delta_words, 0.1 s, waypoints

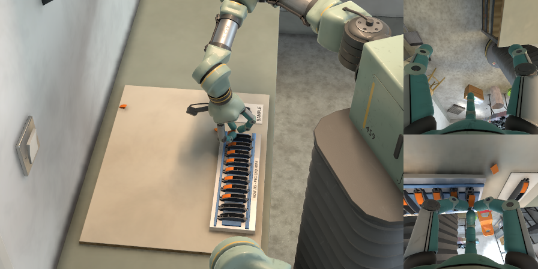R 83 1237 1229, 29 95 10, 51 -24 83, 11, tips 0 -13 133, 12 8 133, -11 6 131. L 48 1007 497, 0 100 0, -31 0 95, 142, tips 0 82 147, 71 -41 147, -71 -41 147. Base. Camera 2113, -1 71 70, 100 1 0

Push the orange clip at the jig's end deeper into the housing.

R right 2 tipaway 1 close 3t500502499i499498498m500500500 L near 1 tipaway 0 B501500500
